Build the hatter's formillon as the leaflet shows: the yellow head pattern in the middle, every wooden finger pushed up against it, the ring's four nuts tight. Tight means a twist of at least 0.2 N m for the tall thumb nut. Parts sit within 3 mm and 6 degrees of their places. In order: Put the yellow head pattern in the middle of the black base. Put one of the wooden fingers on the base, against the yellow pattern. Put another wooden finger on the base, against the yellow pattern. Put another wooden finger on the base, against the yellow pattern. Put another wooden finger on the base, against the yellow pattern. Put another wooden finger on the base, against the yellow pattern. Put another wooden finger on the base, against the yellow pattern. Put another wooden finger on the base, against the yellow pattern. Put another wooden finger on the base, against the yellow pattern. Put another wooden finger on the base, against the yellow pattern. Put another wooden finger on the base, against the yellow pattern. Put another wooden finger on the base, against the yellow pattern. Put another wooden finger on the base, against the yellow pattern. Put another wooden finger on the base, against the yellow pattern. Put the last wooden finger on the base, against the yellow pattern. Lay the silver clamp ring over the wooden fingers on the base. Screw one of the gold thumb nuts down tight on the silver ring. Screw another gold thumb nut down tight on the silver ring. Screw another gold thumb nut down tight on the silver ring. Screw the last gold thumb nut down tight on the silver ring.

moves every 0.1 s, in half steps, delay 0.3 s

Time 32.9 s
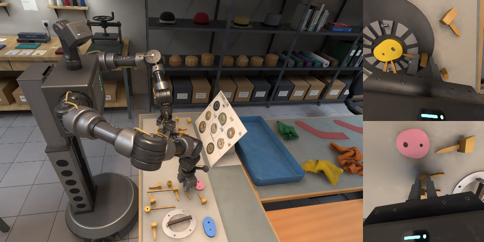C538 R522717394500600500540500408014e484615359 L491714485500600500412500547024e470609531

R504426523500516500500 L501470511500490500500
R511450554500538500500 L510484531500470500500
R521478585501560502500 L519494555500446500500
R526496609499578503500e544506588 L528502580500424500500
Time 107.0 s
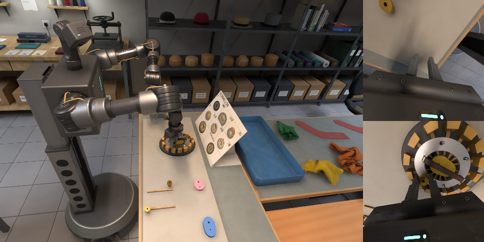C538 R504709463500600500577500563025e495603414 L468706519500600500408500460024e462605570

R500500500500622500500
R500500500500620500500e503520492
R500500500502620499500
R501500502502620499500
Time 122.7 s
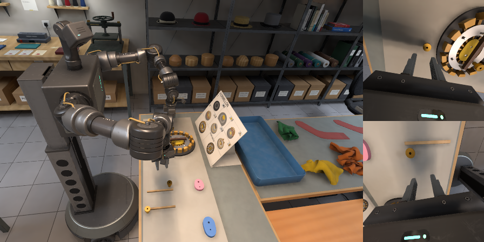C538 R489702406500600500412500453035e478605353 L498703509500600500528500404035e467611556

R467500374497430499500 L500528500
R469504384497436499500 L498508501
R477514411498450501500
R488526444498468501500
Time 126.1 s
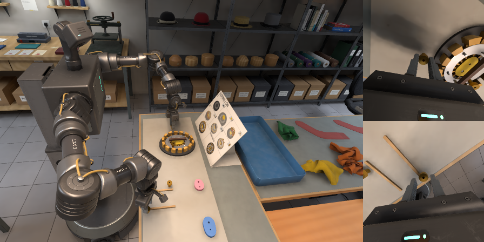C538 R479711365500600500471500404035e444618322 L500705508500600500539500408025e468614554

L520482476501408502500e504488465
L523494474500398500500e506496460
L522500472500394500500e506506464
L521500473500392500500e505504463
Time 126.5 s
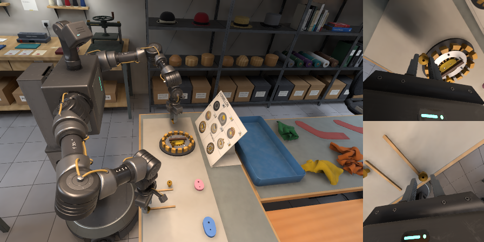C538 R479711365500600500472500404035e444618322 L503697504500600500576500435025e468606549

L521500473500394500500e505510463
L522500472502394499500e503506459
L522500472500392500500e503510459
L522498472499392498500e502506457
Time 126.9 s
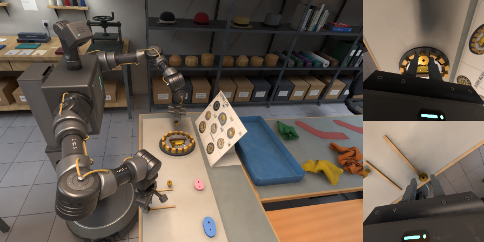C538 R479711365500600500472500404035e444618322 L508697499500600500600500508025e469607541

L520500476500392500500e500506462
L521498475500394500500e500510456
L520500476500402500500e500516456
L517502479501416497500e499510463
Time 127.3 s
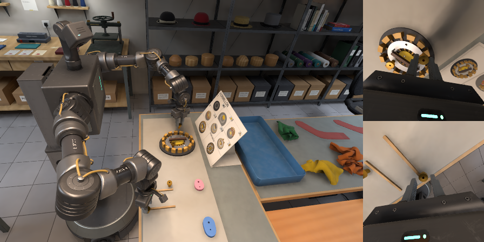C538 R479711365500600500472500404035e444618322 L513697492500600500554500584025e469609532

L511510486501442497500e499512474
L506522493500470500500
L502534499498488501500
L500540500
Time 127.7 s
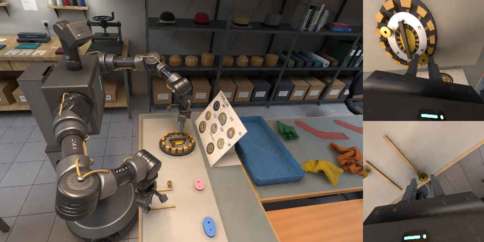C538 R479711365500600500472500404035e444618322 L516698488500600500505500600025e469611524

L500528500
hold
hold
hold
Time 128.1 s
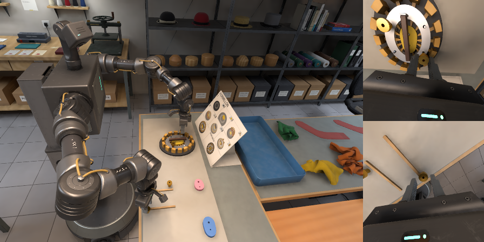C538 R479711365500600500472500404035e444618322 L517705488500600500501500600025e470617523

hold
hold
L501500502500490500500
L501502502500476500500
L501506502500466500500
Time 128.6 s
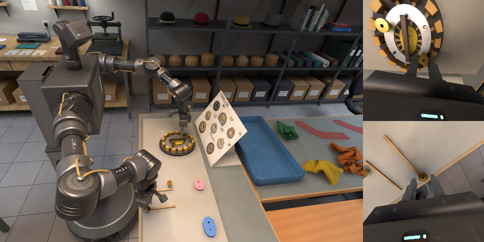C538 R479711365500600500472500404035e444618322 L517705488500600500502500600025e470617523

L500510500500462500500
L498512501500470500500
L498510501
L500508500
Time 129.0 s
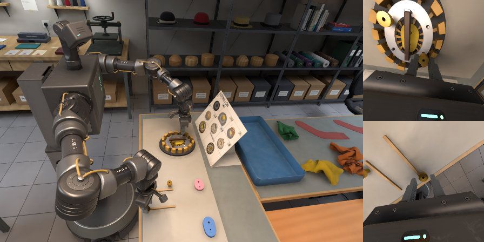C538 R479711365500600500472500404035e444618322 L517706488500600500479500598025e470620523

L500506500
hold
hold
hold
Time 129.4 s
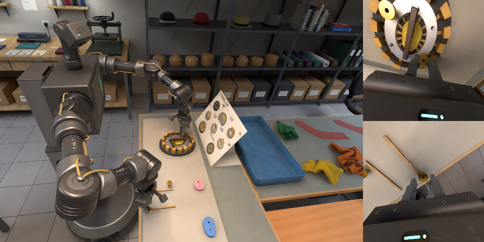C538 R479711365500600500472500404035e444618322 L517708488500600500473500596025e470621523

L498500501500548500500
L500502500500598500500e498474495
L500502500500618500500
L500500500500618500500
L498500501502616499500e498482496
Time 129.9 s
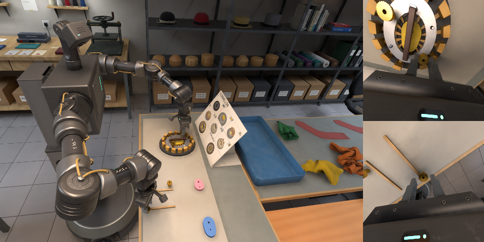C538 R479711365500600500472500404035e444618322 L517708488500600500497500600025e470619523

L498500501502618499500e498494496
L498500501500618500500e500500500
L498500501500618500500e499500498
L498500501500618500500e499500498
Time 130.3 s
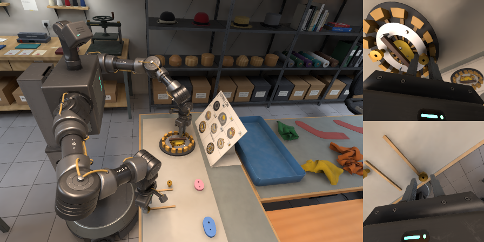C538 R479711365500600500472500404035e444618322 L517708488500600500575500566025e469615522

L498500501500618500500e500502500
L498500501500618500500e500502500
L498500501500616500500e499500498
L498500501500618500500e499502498
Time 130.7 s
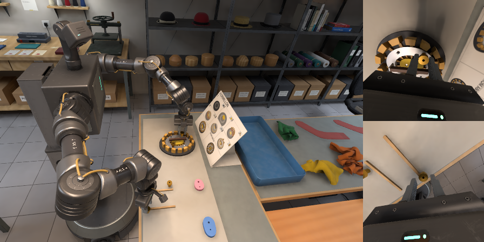C538 R479711365500600500472500404035e444618322 L517708488500600500596500473025e469615522

L498500501500618500500e500500500
L498500501500618500500e500498500
L500500500500620500500e500502500
L500500500500620500500e500502500
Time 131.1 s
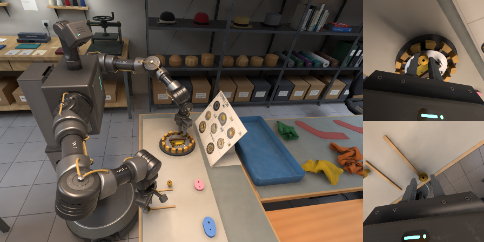C538 R479711365500600500472500404035e444618322 L517708488500600500552500414025e469615522

L500500500500618500500e501496502
L500500500500616500500e501498502
L500500500500618500500e501500502
L500500500500618500500e501498502
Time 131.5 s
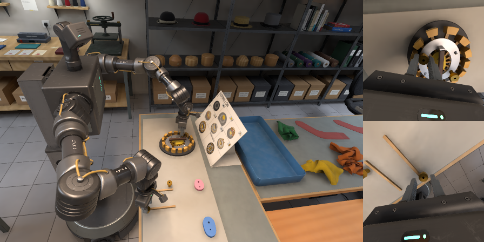C538 R479711365500600500472500404035e443619322 L517708488500600500466500406025e469615522

L500500500500618500500e501500502
L500500500500620500500e500500500
L500500500500618500500e500500500
L500500500500618500500
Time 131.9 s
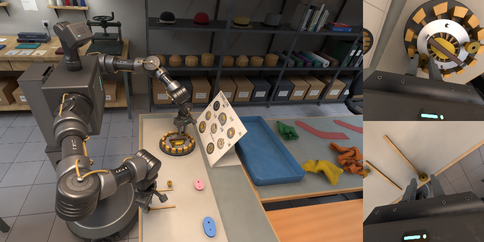C538 R479711365500600500472500404035e443619322 L517709488500600500406500465025e469615522

L500500500500612500500
L500500500500570500500
L498500501500526500500
hold
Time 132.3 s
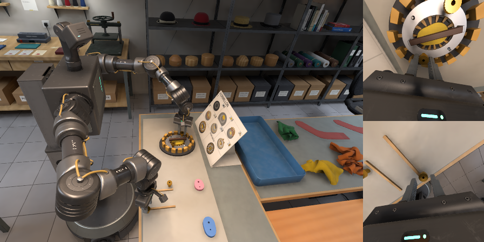C538 R479711365500600500472500404035e443619322 L517709488500600500413500550025e469612521

hold
L500500500500450500510
L500500500500400500507
L500500500500380500500
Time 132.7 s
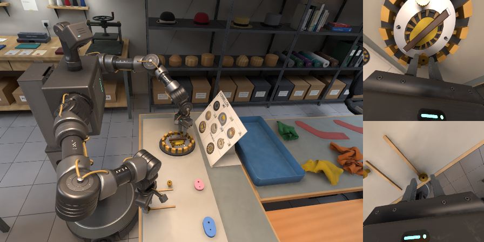C538 R479711365500600500472500404035e443619322 L517709488500600500426500567025e469611521

L498500501500380500500
L500500500500380500500
L501500502500378500500
L499500503500380500500e500520504
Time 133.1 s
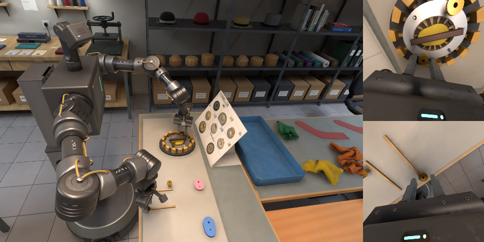C538 R479711365500600500472500404035e443619322 L517709488500600500400500504032e469617522

L498500501500382500500e499506503
L500500500500382500500e499500498
L500500500500380500500e499498498
L500500500500380500500e502500499
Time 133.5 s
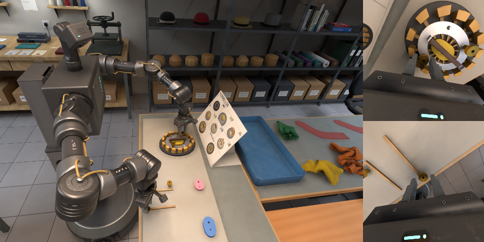C538 R479711365500600500472500404035e443620322 L517709488500600500444500417032e470621523

L500500500500380500500e500500500
L500500500500378500500e500500500
L500500500500378500500e503502501
L500498500500380500500e500502500
